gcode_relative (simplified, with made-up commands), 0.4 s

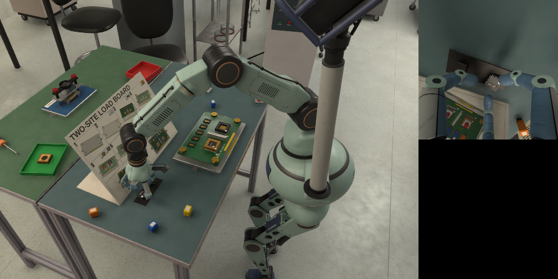R 492 293 26, -1 0 -100, 32 95 0, 40, tips 0 -28 132, 24 14 133, -24 14 133. Base. Camera 106 986 987, 15 -71 -68, -98 -21 1

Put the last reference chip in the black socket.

G91 G1 X0.0 Y-0.1 Z-9.0 A0.0 B0.0 C0.0 S40.4
